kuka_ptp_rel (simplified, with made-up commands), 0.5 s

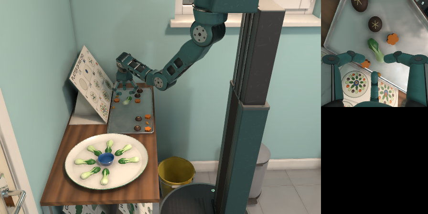R joints 42 31 70 -26 -70 -139, 440 -383 56, 0 0 -100, -16 99 0, 48, tips 0 -33 136, 28 16 136, -28 16 136. Torso joints 690. Base. Camera 300 1148 935, -3 -84 -54, -100 3 1

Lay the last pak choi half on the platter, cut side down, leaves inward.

PTP_REL {A1 -0.21, A2 0.64, A3 -10.32, A4 -2.33, A5 8.31, A6 5.53}
GRIP(48.2)
